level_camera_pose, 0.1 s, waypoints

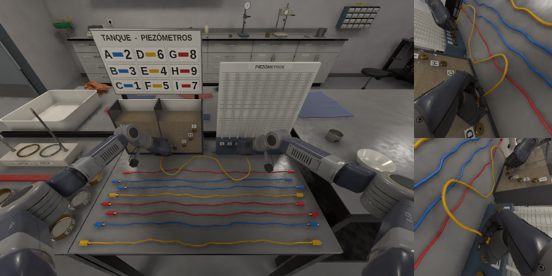R 187 577 535, 21 84 49, -97 13 19, 0, tips 18 38 106, 20 51 107, 6 45 64, -10 42 57, -22 42 52. L -220 587 534, -18 90 40, -98 -14 -11, 0, tips 16 -38 106, 19 -54 108, 6 -43 71, -10 -41 64, -22 -40 57. Base. Head 0 41. Camera 623, 0 66 75, 100 0 0
R547644384521584549403513519000t500500500i500500500m500500500r500500500l500500500 L445647383482590540402486489000t500500500i500500500m500500500r500500500l500500500 B500500500 E500500

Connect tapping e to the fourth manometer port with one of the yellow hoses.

R547644384521585549403513519001t499495501i498510501m500498507r500499506l501498505 L445647384482590541402486489004t501506501i498493500m500500501r500500501l500500501 B501500500 E499500
